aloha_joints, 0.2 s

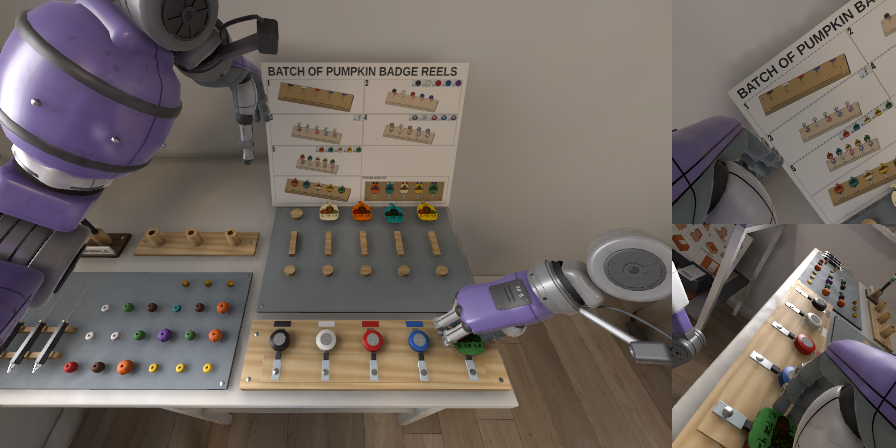R joints 71 81 -68 128 99 -50 -56, 319 -206 32, 0 -1 -100, 1 100 -1, 41, tips 15 19 125, 24 75 125, 6 74 126, -10 41 61. L joints 91 28 -37 109 39 -109 44, 563 125 236, -1 0 -100, -100 0 1, 96, tips 15 12 123, 21 -106 124, 4 -106 125, -13 -107 122. Torso joints 387. Base. Head 0 50. Camera 177 0 476, 64 0 -77, 0 -100 0
[1.580, 0.486, -0.650, 1.905, 0.675, -1.907, 0.775, 1.00, 0.015, 0.012, 0.123, 0.021, -0.106, 0.124, 0.004, -0.106, 0.125, -0.013, -0.107, 0.122, 1.242, 1.421, -1.179, 2.242, 1.726, -0.864, -0.976, 0.42, 0.015, 0.019, 0.125, 0.024, 0.075, 0.125, 0.006, 0.074, 0.126, -0.010, 0.041, 0.061, 0.387, 0.000, 0.000, 0.000, 0.000, 0.873]

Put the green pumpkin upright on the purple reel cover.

[1.580, 0.486, -0.650, 1.905, 0.675, -1.907, 0.775, 1.00, 0.015, 0.012, 0.123, 0.021, -0.106, 0.124, 0.004, -0.106, 0.125, -0.013, -0.107, 0.122, 1.243, 1.428, -1.177, 2.251, 1.726, -0.862, -0.973, 0.47, 0.015, 0.017, 0.125, 0.024, 0.078, 0.125, 0.006, 0.077, 0.126, -0.010, 0.041, 0.062, 0.387, 0.000, 0.000, 0.000, 0.001, 0.873]
